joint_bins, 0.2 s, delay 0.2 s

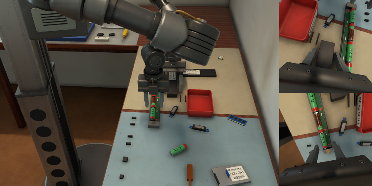R joints 70 18 -115 116 -69 -31 107, 334 -141 69, 1 0 -100, 98 -19 1, 44. L joints 58 18 -104 81 -36 -2 43, 433 8 16, -10 -54 -84, -98 19 0, 58. Torso joints 845. Base. Camera 225 -989 779, 5 79 -61, 99 -10 -4

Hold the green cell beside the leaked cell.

128 124 129 126 127 129 131 102 134 132 130 143 123 123 137 135 128 128 128 128
